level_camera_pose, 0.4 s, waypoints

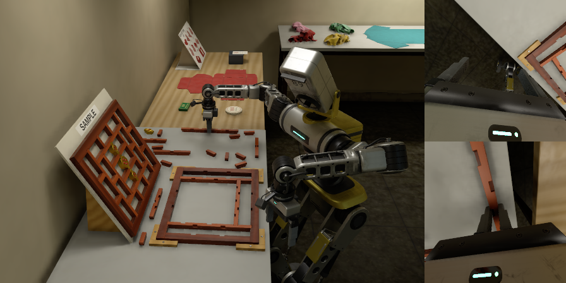R -35 1011 1993, 1 100 0, 12 0 99, 16. L 184 849 1012, 0 100 0, -42 0 91, 110. Base. Camera 1028, -1 48 88, 100 2 0
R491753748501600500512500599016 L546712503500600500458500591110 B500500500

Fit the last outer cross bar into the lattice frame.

R491743745500600500508500600000
